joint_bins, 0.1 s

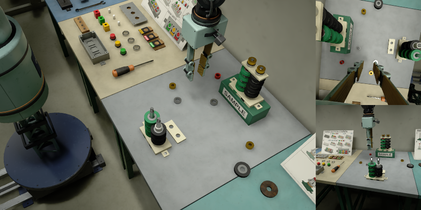R joints 35 44 105 -1 32 -124, 648 -435 171, -2 0 -100, -100 0 2, 40. Torso joints 227. Camera 159 -1014 970, 29 52 -81, 87 -49 0

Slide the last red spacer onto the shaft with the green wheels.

124 133 121 128 130 132 58 128
